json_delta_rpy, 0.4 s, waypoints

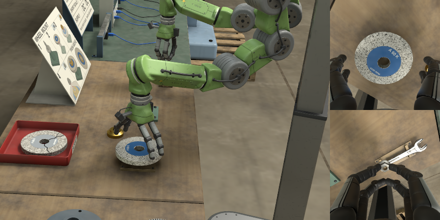R 494 -164 122, 0 0 -100, -20 -98 0, 14, tips 19 -15 146, 18 16 146, -18 7 142, -18 -4 143. L 387 461 68, 1 0 -100, 85 -52 1, 126, tips 19 90 136, 18 -90 136, -18 -90 136, -18 90 136. Base. Camera -59 1766 895, 24 -86 -45, -95 -30 6

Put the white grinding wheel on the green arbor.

{"right": {"position": {"x": 0.2, "y": 0.1, "z": -0.1}, "grip": 0.00, "thumb": {"thumb_x": -0.7, "thumb_y": 14.0, "thumb_z": -5.8}, "index": {"index_x": -2.0, "index_y": -25.0, "index_z": -13.0}, "middle": {"middle_x": 0.0, "middle_y": -11.8, "middle_z": -5.8}, "ring": {"ring_x": 0.0, "ring_y": 12.3, "ring_z": -6.1}}, "left": {"position": {"x": -3.5, "y": -1.4, "z": -24.4}, "rotation": {"roll": 0.0, "pitch": 0.1, "yaw": 0.0}, "index": {"index_x": 0.0, "index_y": 0.0, "index_z": -0.1}, "middle": {"middle_x": 0.0, "middle_y": 0.0, "middle_z": -0.1}, "ring": {"ring_x": 0.0, "ring_y": 0.3, "ring_z": -0.2}}}
